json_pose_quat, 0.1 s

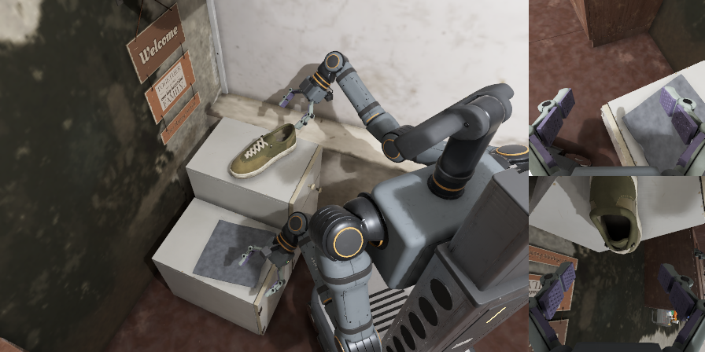R 626 101 666, -2 72 -70, -100 -7 -4, 104. L 204 384 481, -17 74 -66, 93 34 15, 106. Camera -271 459 1552, 60 -17 -78, -34 -94 -5
{"right": {"position": [0.626, 0.101, 0.666], "rotation": [0.279, -0.681, 0.621, 0.272], "gripper": 0.104}, "left": {"position": [0.204, 0.384, 0.481], "rotation": [0.298, -0.494, -0.764, -0.289], "gripper": 0.106}}

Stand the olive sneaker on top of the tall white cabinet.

{"right": {"position": [0.634, 0.057, 0.701], "rotation": [0.231, -0.679, 0.654, 0.241], "gripper": 0.106}}
